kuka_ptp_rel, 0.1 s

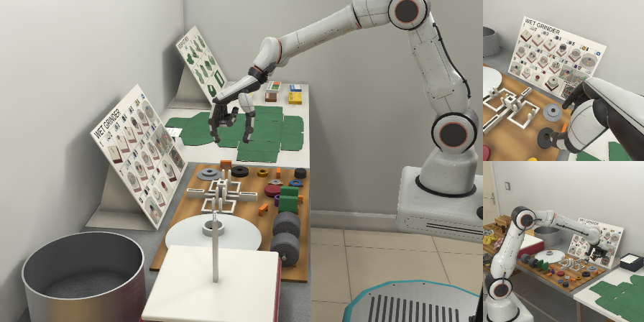R joints 7 21 97 33 48 -59, 699 71 903, -10 31 -94, 96 28 -1, 42, tips 21 22 177, 22 110 178, 9 62 106, -14 57 94, -30 56 85. Torso joints 398. Base. Camera 204 1592 1541, 26 -87 -41, -96 -29 1

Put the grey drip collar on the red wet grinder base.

PTP_REL {A1 -0.51, A2 3.03, A3 -2.49, A4 1.57, A5 0.92, A6 -1.82}
GRIP(41.6)
